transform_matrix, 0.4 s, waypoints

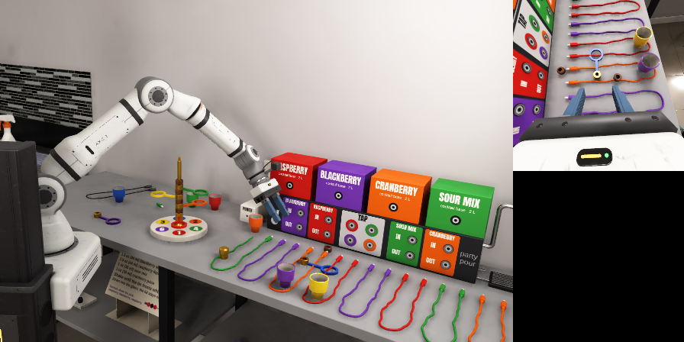R 250 -675 1006, -34 -53 -77, -85 53 0, 50. Base. Camera -1110 -522 1518, 97 -5 -26, -4 -100 5
matrix: -0.410 -0.846 -0.340 0.250 -0.656 0.533 -0.535 -0.675 0.634 0.004 -0.774 1.006; gripper: 0.050
base: 0.000 0.000 0.000

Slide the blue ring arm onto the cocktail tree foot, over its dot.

matrix: -0.398 -0.845 -0.356 0.205 -0.627 0.534 -0.567 -0.755 0.669 -0.003 -0.743 0.912
